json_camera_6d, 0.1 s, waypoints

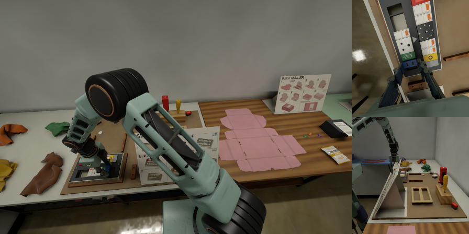R -364 270 690, 0 69 73, -9 -72 68, 43. Base. Camera 780, 0 -69 -73
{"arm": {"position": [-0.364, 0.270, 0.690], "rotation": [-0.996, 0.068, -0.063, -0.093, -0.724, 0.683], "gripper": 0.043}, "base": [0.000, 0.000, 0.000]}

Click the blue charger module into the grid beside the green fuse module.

{"arm": {"position": [-0.363, 0.278, 0.698], "rotation": [-0.996, 0.062, -0.057, -0.084, -0.725, 0.684], "gripper": 0.034}, "base": [0.000, 0.000, 0.000]}
